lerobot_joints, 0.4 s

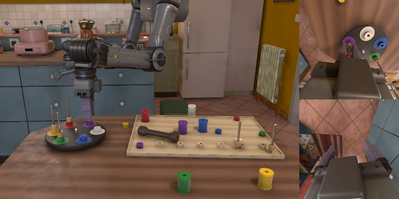R joints 11 0 2 89 0 -100 -2, 497 -261 838, 0 0 -100, 0 -100 0, 94. L joints 18 19 28 82 24 -109 103, 446 577 921, 0 0 -100, 37 93 0, 20. Torso joints 499. Base. Camera 484 1438 1247, -26 -91 -31, -96 28 -1
{"right_j1.pos": 11.1, "right_j2.pos": 0.3, "right_j3.pos": 1.9, "right_j4.pos": 88.8, "right_j5.pos": -0.2, "right_j6.pos": -100.0, "right_j7.pos": -1.7, "right_grip.pos": 100, "left_j1.pos": 18.1, "left_j2.pos": 19.3, "left_j3.pos": 27.5, "left_j4.pos": 82.2, "left_j5.pos": 24.3, "left_j6.pos": -108.9, "left_j7.pos": 102.8, "left_grip.pos": 21, "t1.pos": 498.6, "forward.pos": 0.0, "left.pos": 0.0, "turn_left.pos": 0.0}

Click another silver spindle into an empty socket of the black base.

{"right_j1.pos": 11.1, "right_j2.pos": 0.3, "right_j3.pos": 1.9, "right_j4.pos": 88.9, "right_j5.pos": -0.2, "right_j6.pos": -100.0, "right_j7.pos": -1.7, "right_grip.pos": 100, "left_j1.pos": 17.6, "left_j2.pos": 20.9, "left_j3.pos": 26.6, "left_j4.pos": 87.5, "left_j5.pos": 24.8, "left_j6.pos": -112.7, "left_j7.pos": 103.5, "left_grip.pos": 21, "t1.pos": 498.6, "forward.pos": 0.0, "left.pos": 0.0, "turn_left.pos": 0.0}
